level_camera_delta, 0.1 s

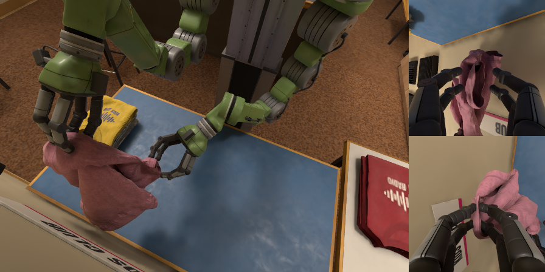R -226 328 188, -28 72 -63, 30 69 66, 0, tips 18 -6 148, 18 10 147, -18 6 147, -18 -11 148. L -88 546 237, -74 44 -51, 56 0 -83, 54, tips 19 36 146, 18 -34 146, -18 -34 146, -18 34 146. Base. Camera 1615, 5 85 53, 100 -6 0

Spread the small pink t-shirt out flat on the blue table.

R500500500t500530481i500459472m500461472r500539473 L486506489500500500501t500500501i500498500m500498500r500502500 B500500500
